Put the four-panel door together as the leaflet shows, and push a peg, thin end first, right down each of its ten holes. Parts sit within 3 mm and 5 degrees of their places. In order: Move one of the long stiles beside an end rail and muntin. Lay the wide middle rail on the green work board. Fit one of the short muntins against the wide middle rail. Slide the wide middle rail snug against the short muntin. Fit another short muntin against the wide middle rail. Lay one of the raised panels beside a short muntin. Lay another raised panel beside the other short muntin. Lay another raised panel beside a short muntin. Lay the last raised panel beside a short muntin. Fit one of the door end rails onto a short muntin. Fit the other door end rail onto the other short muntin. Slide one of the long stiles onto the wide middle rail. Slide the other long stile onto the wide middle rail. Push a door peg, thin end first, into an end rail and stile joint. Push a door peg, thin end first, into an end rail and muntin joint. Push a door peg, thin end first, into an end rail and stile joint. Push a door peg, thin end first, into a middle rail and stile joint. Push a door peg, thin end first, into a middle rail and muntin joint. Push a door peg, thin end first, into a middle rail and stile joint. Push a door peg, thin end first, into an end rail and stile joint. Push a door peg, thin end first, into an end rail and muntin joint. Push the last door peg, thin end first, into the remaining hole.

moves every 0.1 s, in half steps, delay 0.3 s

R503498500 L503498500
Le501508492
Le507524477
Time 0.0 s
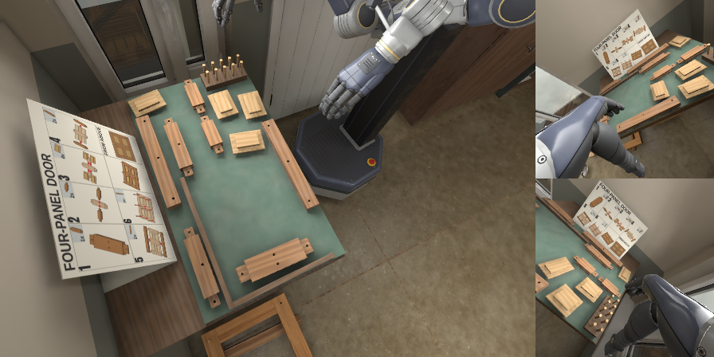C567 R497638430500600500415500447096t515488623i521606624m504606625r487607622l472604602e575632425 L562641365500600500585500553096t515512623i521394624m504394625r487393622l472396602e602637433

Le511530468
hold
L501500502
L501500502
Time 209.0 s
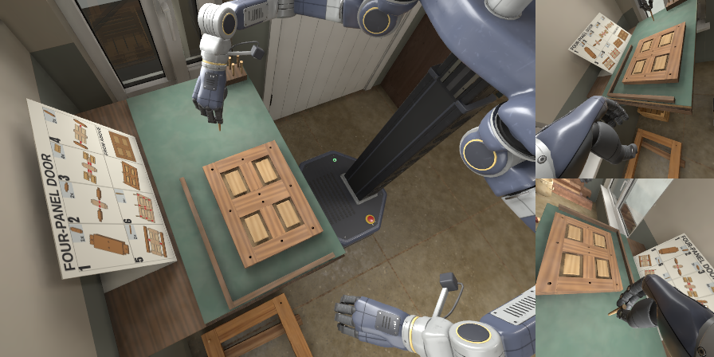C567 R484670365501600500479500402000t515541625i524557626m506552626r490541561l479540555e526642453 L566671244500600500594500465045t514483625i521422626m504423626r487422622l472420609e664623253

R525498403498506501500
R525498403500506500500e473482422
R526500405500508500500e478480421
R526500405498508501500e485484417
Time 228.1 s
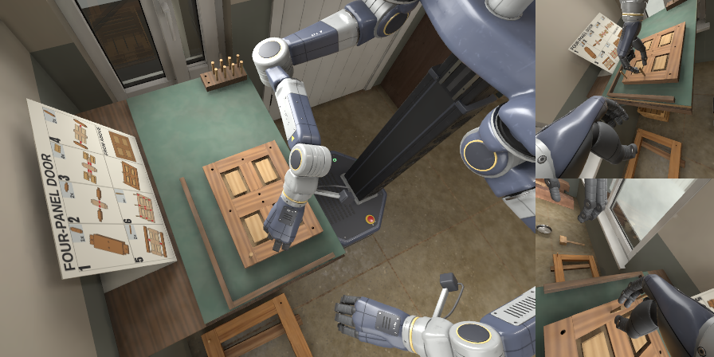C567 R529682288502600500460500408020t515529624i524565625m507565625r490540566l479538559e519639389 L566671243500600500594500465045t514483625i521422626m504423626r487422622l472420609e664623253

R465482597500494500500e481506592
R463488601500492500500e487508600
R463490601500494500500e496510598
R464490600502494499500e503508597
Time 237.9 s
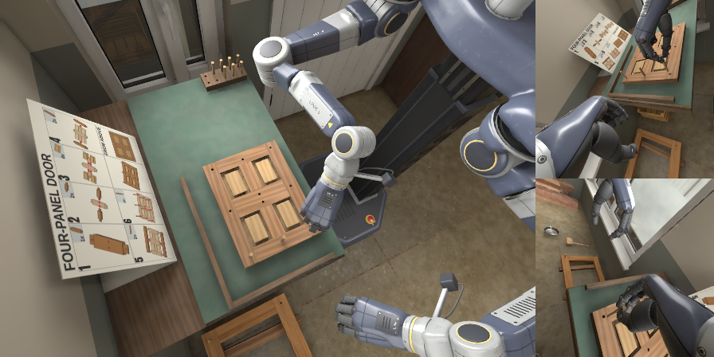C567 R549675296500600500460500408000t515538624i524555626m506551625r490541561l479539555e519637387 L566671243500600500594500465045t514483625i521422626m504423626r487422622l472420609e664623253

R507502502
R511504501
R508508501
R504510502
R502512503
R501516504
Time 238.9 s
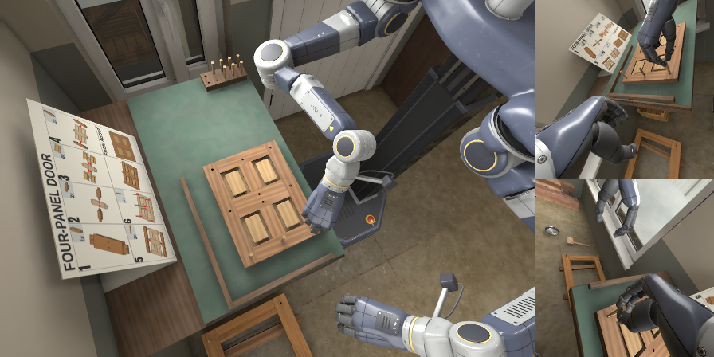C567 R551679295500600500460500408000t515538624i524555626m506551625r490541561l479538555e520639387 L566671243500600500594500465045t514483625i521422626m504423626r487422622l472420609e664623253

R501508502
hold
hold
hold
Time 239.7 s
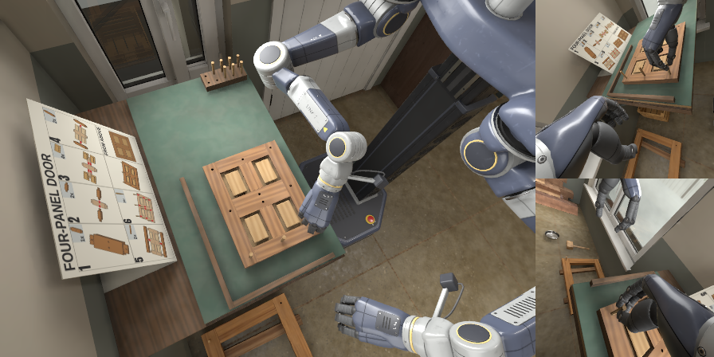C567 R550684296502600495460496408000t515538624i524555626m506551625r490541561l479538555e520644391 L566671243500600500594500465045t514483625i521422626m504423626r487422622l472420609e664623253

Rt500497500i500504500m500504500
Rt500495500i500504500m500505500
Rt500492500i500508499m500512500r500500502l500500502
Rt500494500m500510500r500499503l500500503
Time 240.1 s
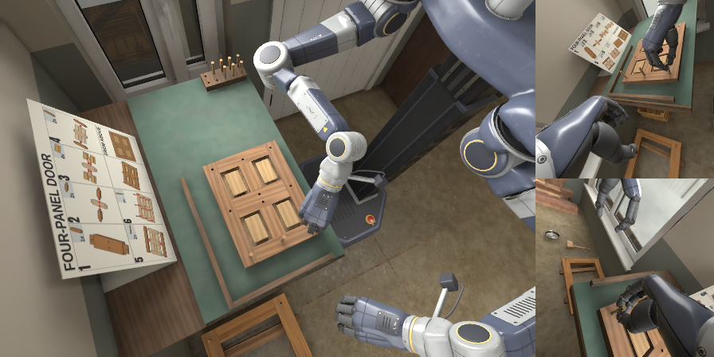C567 R550684296502600495460496408003t515537624i524557626m506553625r490541561l479538555e520644391 L566671243500600500594500465045t514483625i521422626m504423626r487422622l472420609e664623253

Rr500499503
Ri500501500r500500502l500501502
Rr500500502
R501492502
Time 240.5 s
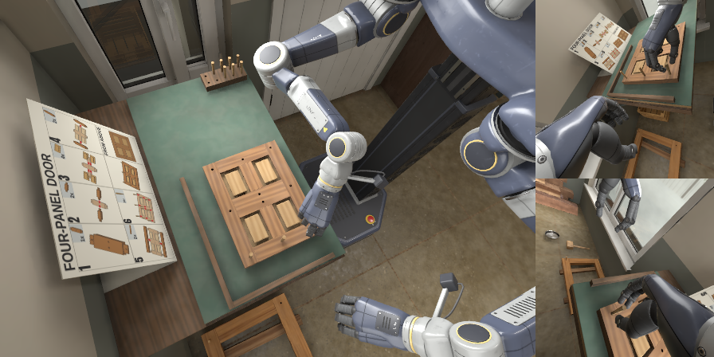C567 R550684296502600495460496408020t515529624i524565625m506564625r490540563l479538557e520644391 L566671243500600500594500465045t514483625i521422626m504423626r487422622l472420609e664623253

R501484502l500500501e496488498
R502474503e495482494
R499466508e493482501
R483466534500498500500e485488530
R465470561500496500500e477492564
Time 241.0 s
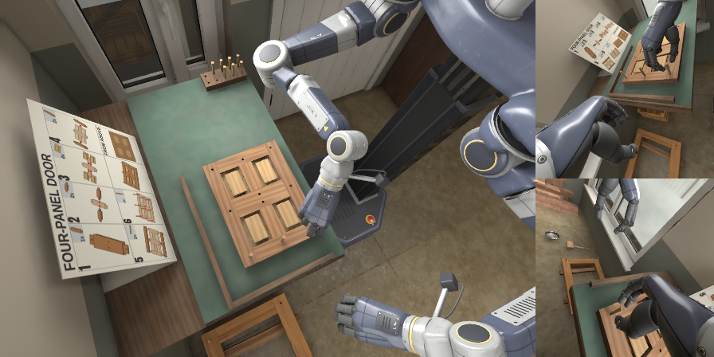C567 R550682296502600495460496408021t515529624i524565625m506565625r490540566l479539559e520643391 L566671243500600500594500465045t514483625i521422626m504423626r487422622l472420609e664623253

R454480583500494500500e479498589
R450486591502494499500e484500602
R450490591502494499500e492500606
R450490591503494500500e501500607
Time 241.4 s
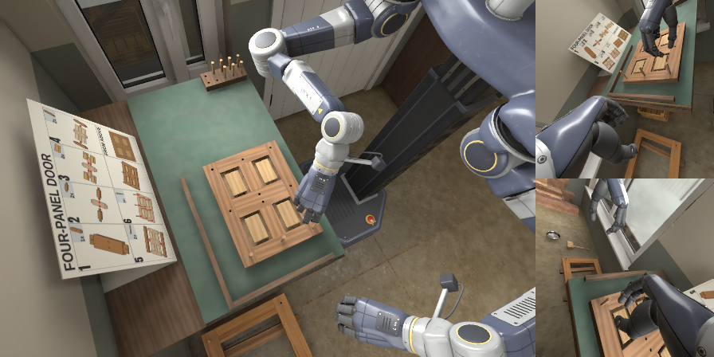C567 R545675305502600495462496407021t515529624i524565625m506565625r490540566l479539560e517640398 L566671243500600500594500465045t514483625i521422626m504423626r487422622l472420609e664623253

R450490591503494500500e510500609
R450490591500494500500e520498609
R448492592501494502500
R448496592503494500500
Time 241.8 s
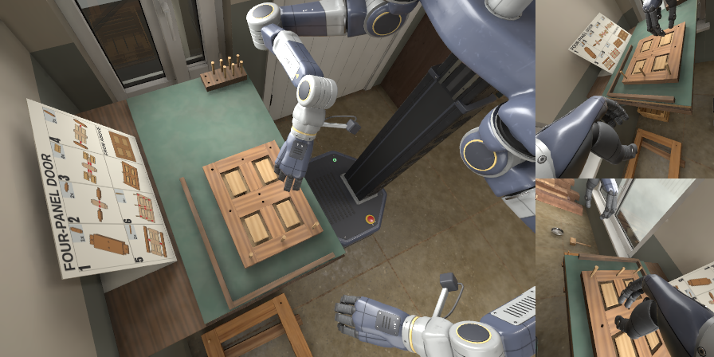C567 R534673326502600496467497406021t515529624i524565625m506565625r490540566l479539560e515640422 L566671244500600500594500465045t514483625i521422626m504423626r487422622l472420609e664623253

R448498592502494499500
R447498591500492500500e551500587
R447498591501492502500
R448500592503494500500
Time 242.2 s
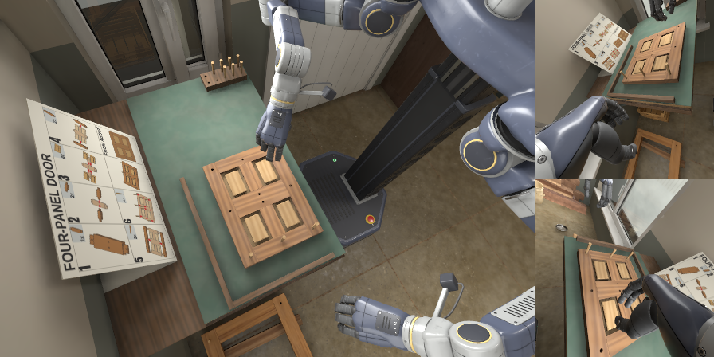C567 R522672346502600497471498404021t515529624i524565625m506565625r490540566l479539560e522640446 L566671244500600500594500465045t514483625i521422626m504423626r487422622l472420609e664623253

R448500592503494500500
R448500592503494500500e546500545
R448500592501494502500e541498536
R447498591501494502500e535500528
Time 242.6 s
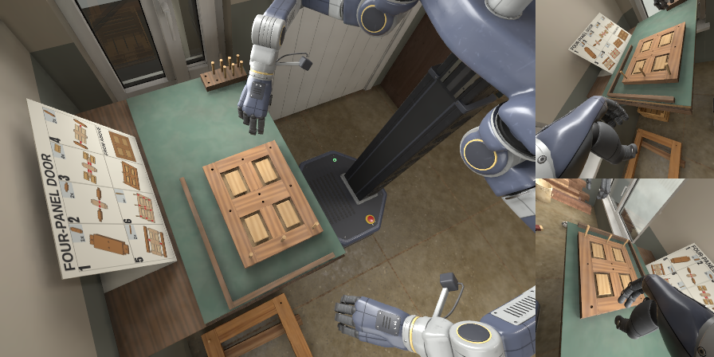C567 R510672366501600497476498403021t515529624i524565625m506565625r490540566l479539560e534641464 L566671244500600500594500465045t514483625i521422626m504423626r487422622l472420609e664623253

R450500591503494500500e527498522
R450504591503494500500e521496517
R449506590501494502500e516494513
R449506590501494502500
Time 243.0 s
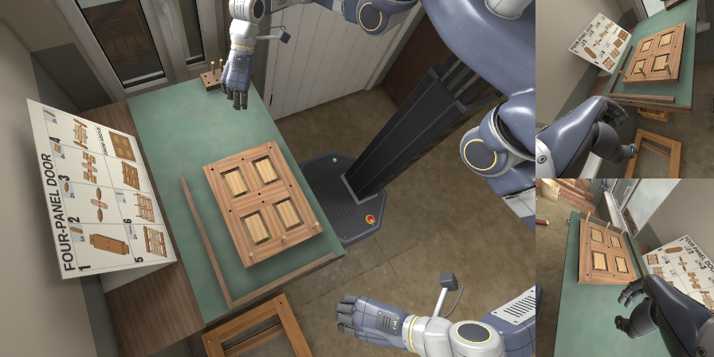C567 R498672387501600498480498402021t515529624i524565625m506565625r490540566l479539560e544642472 L566671244500600500594500465045t514483625i521422626m504423626r487422622l472420609e664623253

R450508591503492500500
R450508591e496490501
R449508590501494502500e490484500
R452508587501494502500e483484495
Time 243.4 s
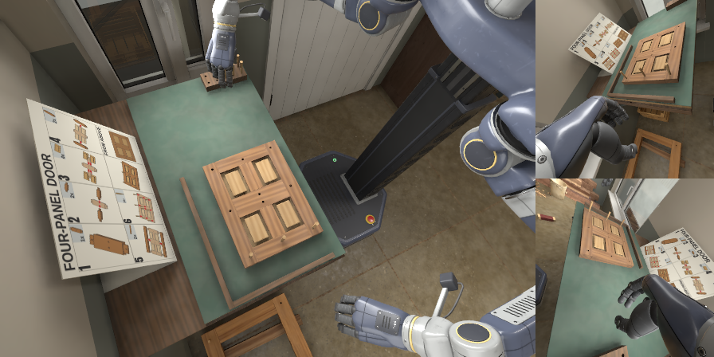C567 R487673407500600499485499401021t515529624i524565625m506565625r490540566l479539560e548641476 L566671244500600500594500465045t514483625i521422626m504423626r487422622l472420609e664623253

R462516568501494502500e484490492
R476526544
R489528522
R498526504
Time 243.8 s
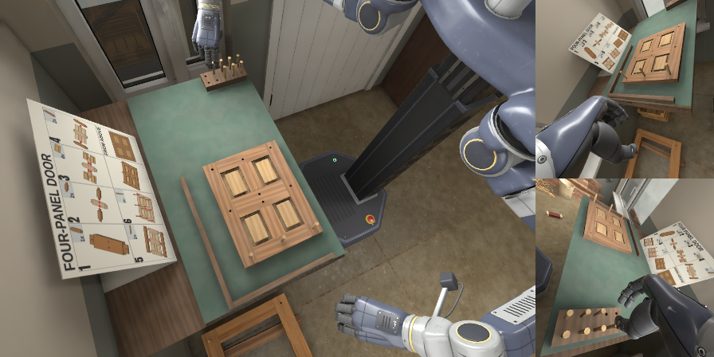C567 R475675426500600499489499401021t515529624i524565625m506565625r490540566l479539560e547639475 L566671244500600500594500465045t514483625i521422626m504423626r487422622l472420609e664623253

R502524499
R503520500
R503512500
R501504502
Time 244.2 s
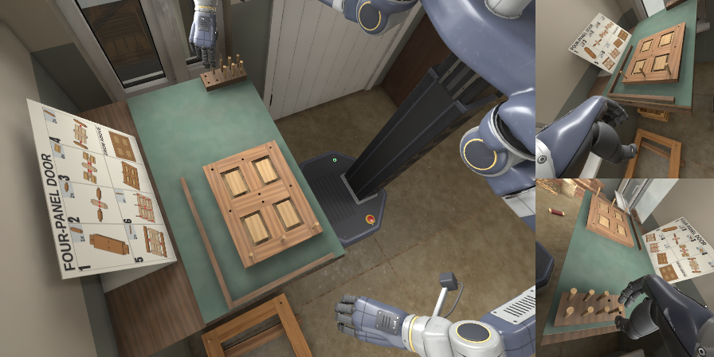C567 R473682430500600500491500400021t515529624i524565625m506565625r490540566l479539560e545640474 L566671244500600500594500465045t514483625i521422626m504423626r487422622l472420609e664623253

hold
hold
hold
hold
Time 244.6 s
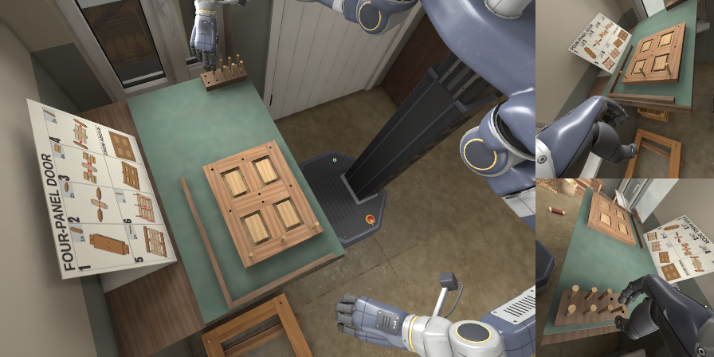C567 R473684430500600500491500400021t515529624i524565625m506565625r490540566l479539560e546642474 L566671244500600500594500465045t514483625i521422626m504423626r487422622l472420609e664623253

hold
R502498499
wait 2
R503500500
hold
Rt500503500i499497500m500496500
Rt500504500m500495500
Ri500496500
Rt500503500i500496500m500495500
Rt500503500i500496500m500495500
Rt500503500i500496500m500495500
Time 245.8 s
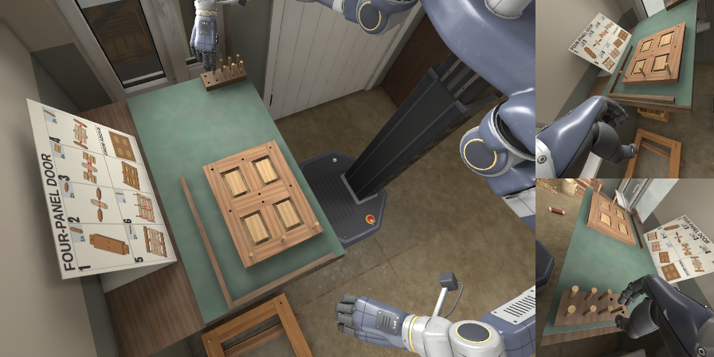C567 R473684430500600500491500400016t515531624i523563625m506562625r490540566l479539560e546642474 L566671244500600500594500465045t514483625i521422626m504423626r487422622l472420609e664623253

Rt500503500i500496500m500495500
Rt500503500i500496500m500495500
Rt500503500i500496500
Rt500500501i500495500
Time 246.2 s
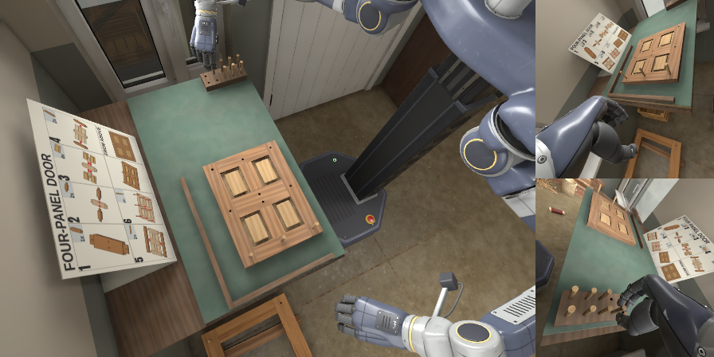C567 R473684430500600500491500400007t515535624i524558625m506556625r490540566l479539560e546642474 L566671244500600500594500465045t514483625i521422626m504423626r487422622l472420609e664623253

Rt500503499i499499499m500499499l500500499
Rt501504498i499500499r500500498l500501498
R503494500t501507498i499499499m500497499r500500497l501500497
R503474500i500497500l501500497
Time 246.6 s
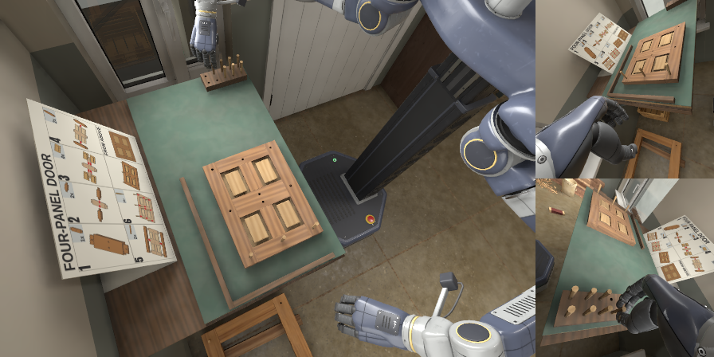C567 R473684430500600500491500400002t515536625i524554626m506552626r490540566l479539560e546642474 L566671244500600500594500465045t514483625i521422626m504423626r487422622l472420609e664623253

R502452496t500505499i500496499r500500497l500501498e492474506
R505448468500502500500i499495498e490474503
R513456436500504500500i499495498m500499500r499501498e488486497
R517470412500506500500e485496491
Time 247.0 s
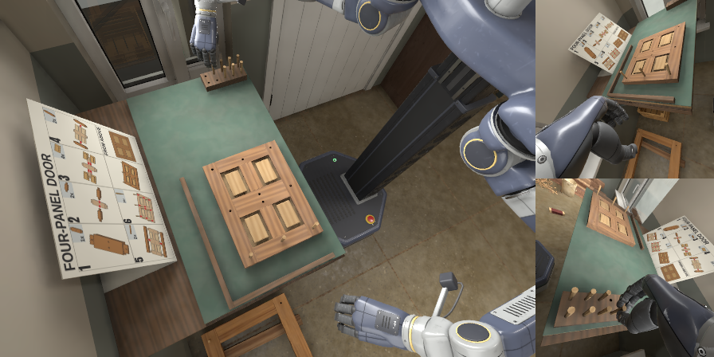C567 R473682430500600500491500400000t515538624i524555626m506551625r490540563l479539557e546641474 L566671244500600500594500465045t514483625i521422626m504423626r487422622l472420609e664623253

R517482399500508500500e480500485
R518486394500508500500e474498480
R519488393500508500500e470500475
R518490394498508501500e468498472
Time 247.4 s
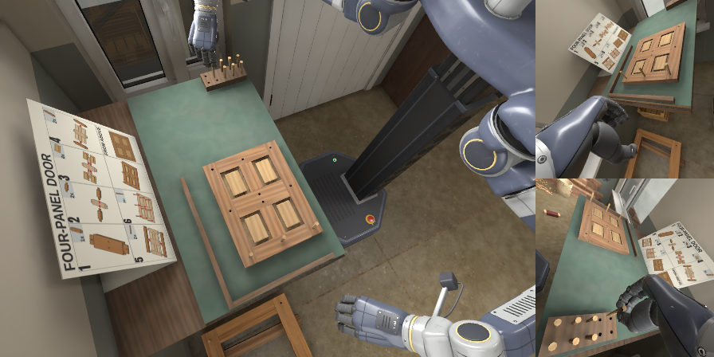C567 R475673418500600500488500401000t515538624i524554625m506550625r490541561l478540555e543637474 L566671244500600500594500465045t514483625i521422626m504423626r487422622l472420609e664623253

R518492394497508500500e463496466
R518496394499508498500e458492460
R519498393500508500500e457490455
R519498393498508501500e455490446
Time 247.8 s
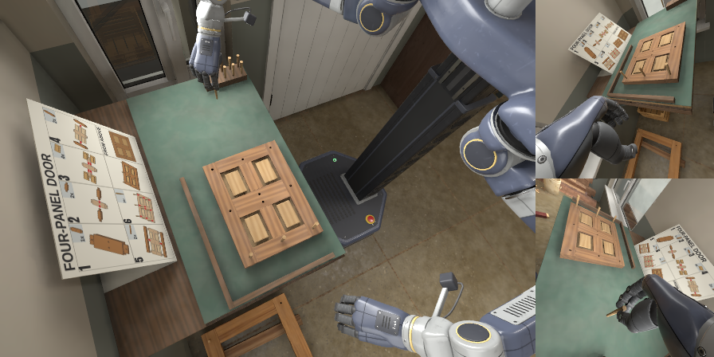C567 R478670393500600501482501402000t515538624i524554625m506550625r490541561l478541555e537637469 L566671244500600500594500465045t514483625i521422626m504423626r487422622l472420609e664623253

R518498394498508501500e455490441
R518498394498508501500e456486435
R518500394498508501500t502504499l501500499e458482431
R519502395498508501500
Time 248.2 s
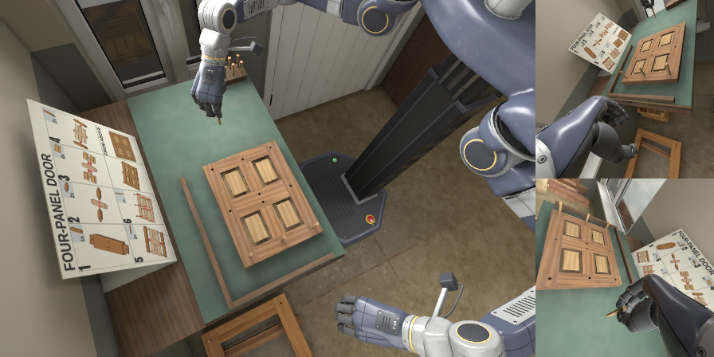C567 R482670369501600501476501403000t515538624i524554625m506550625r490541561l478541555e527634458 L566671244500600500594500465045t514483625i521422626m504423626r487422622l472420609e664623253

R519504395498508501500
R516508395500508500500
R516510395500508500500e476488406
R519510395498508501500e484486406
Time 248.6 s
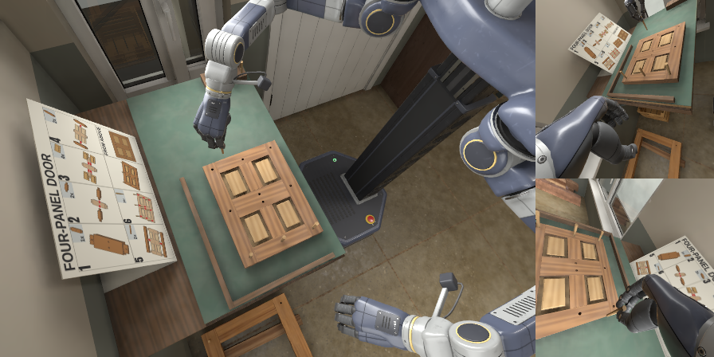C567 R486670345500600500470500405000t515538624i524554625m506549625r490541561l479541555e517631443 L566671244500600500594500465045t514483625i521422626m504423626r487422622l472420609e664623253

R517510399500508503500e492492407
R515514419500506503500e499498422
R509514444498504501500e502502442
R504508473
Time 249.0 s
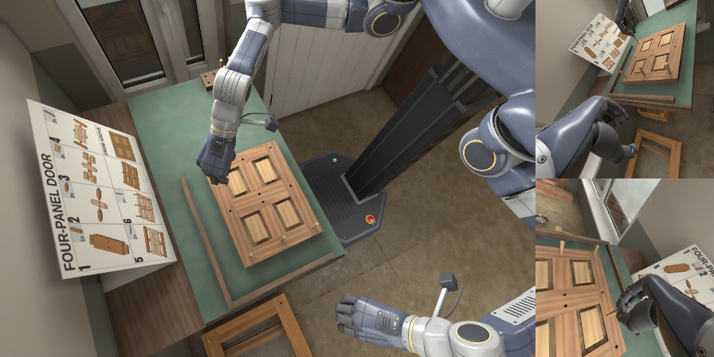C567 R489672321501600500464501407000t515538624i524554625m506549625r490541561l479541555e512629422 L566671243500600500594500465045t514483625i521422626m504423626r487422622l472420609e664623253

R502502496498502501500
hold
hold
hold
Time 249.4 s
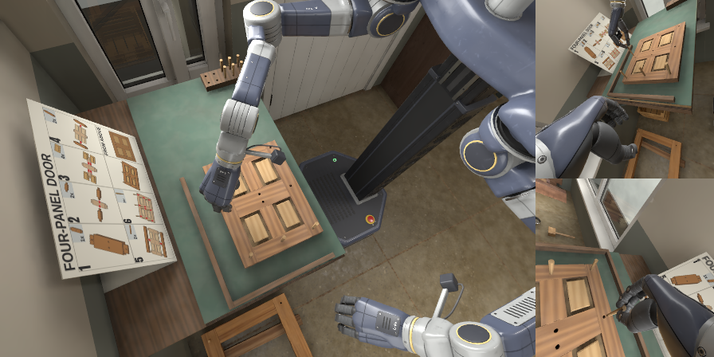C567 R492675307500600501461501408000t515538624i524554625m506549625r490541561l479541555e512628409 L566671243500600500594500465045t514483625i521422626m504423626r487422622l472420609e664623253

hold
hold
R501500504
hold
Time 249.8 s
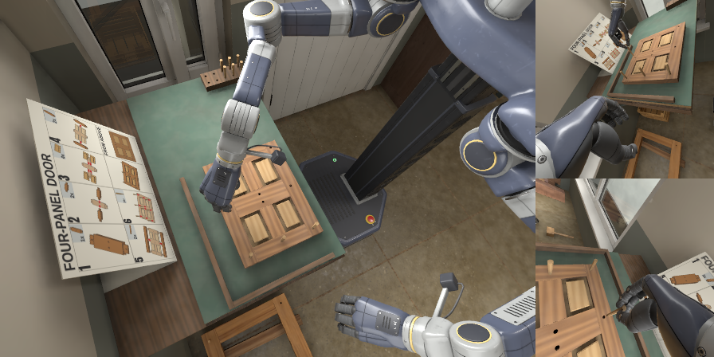C567 R491675307500600500460500408000t515538624i524554625m506549625r490541561l479541555e512628409 L566671244500600500594500465045t514483625i521422626m504423626r487422622l472420609e664623253

hold
R500498503m500501500
hold
Ri499498499l501499500
hold
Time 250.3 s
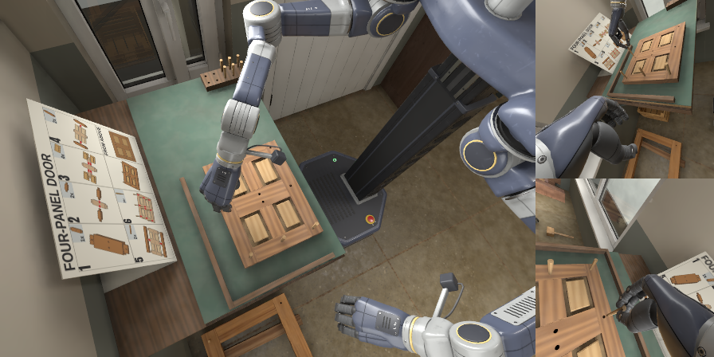C567 R491675307500600500460500408000t515538624i524554625m506549625r490541561l479541555e512628409 L566671244500600500594500465045t514483625i521422626m504423626r487422622l472420609e664623253

Ri499497499m500499500
hold
hold
Ri499497499
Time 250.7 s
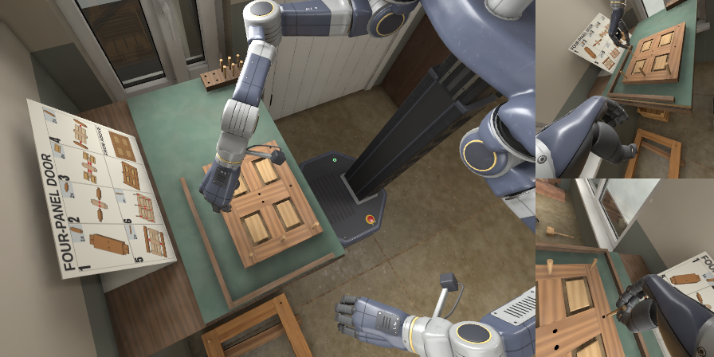C567 R491675307500600500460500408000t515538624i524555625m506550625r490541561l479540555e512628409 L566671243500600500594500465045t514483625i521422626m504423626r487422622l472420609e664623253

hold
hold
hold
hold
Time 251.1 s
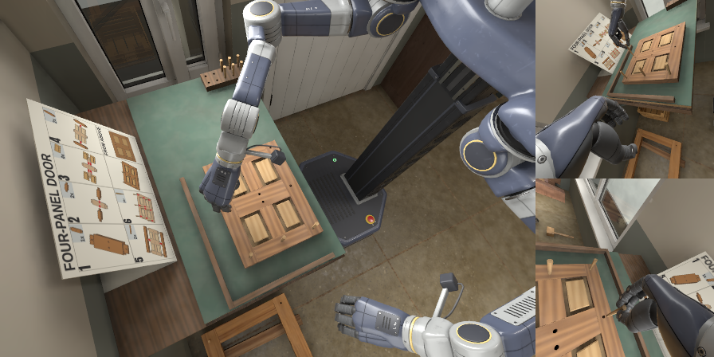C567 R491675307500600500460500408000t515538624i524555626m506550625r490541561l479540555e512628409 L566671243500600500594500465045t514483625i521422626m504423626r487422622l472420609e664623253

R505502503
R508506504
R505510503
R501510504
R500512503
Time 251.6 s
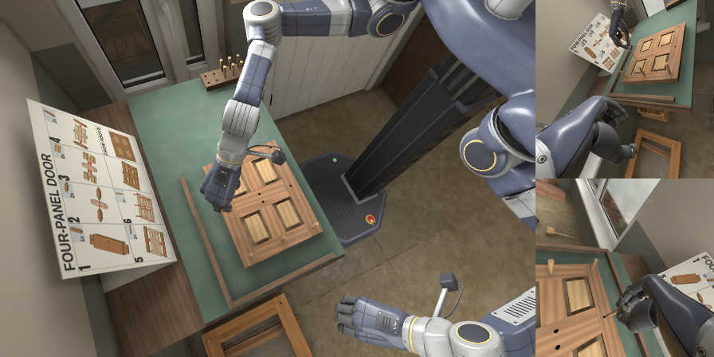C567 R492676307500600500460500408000t515538624i524555626m506550625r490541561l479540555e512629409 L566671243500600500594500465045t514483625i521422626m504423626r487422622l472420609e664623253

R500516503
R504520505494500502500
R505524509490500503500
R503522508
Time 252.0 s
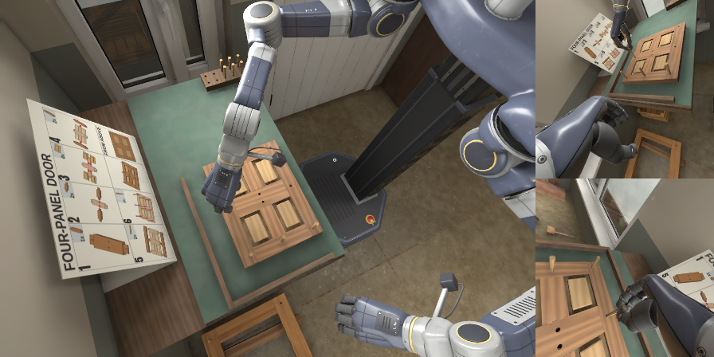C567 R492679307500600500460500408000t515538624i524555626m506550625r490541561l479540555e512630409 L566671243500600500594500465045t514483625i521422626m504423626r487422622l472420609e664623253

R501518504
hold
R501502502
hold
